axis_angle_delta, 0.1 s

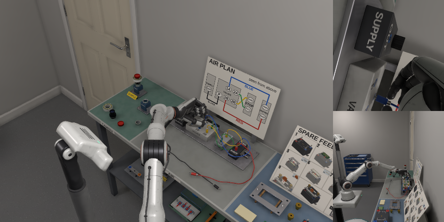R 813 313 75, 44 -82 -37, 88 48 0, 5, tips 25 48 154, 25 87 157, 9 61 99, -14 58 85, -30 56 78. Base. Camera -298 -419 1307, 55 51 -66, 67 -74 -1

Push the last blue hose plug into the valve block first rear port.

position: 0.0 0.0 0.0; gripper: 0.0; thumb: 0.0 0.5 0.1; index: 0.0 -0.5 0.0; middle: 0.0 0.1 0.7; ring: 0.0 -0.1 0.9; little: 0.0 -0.1 0.7
base: 0.0 0.0 0.0
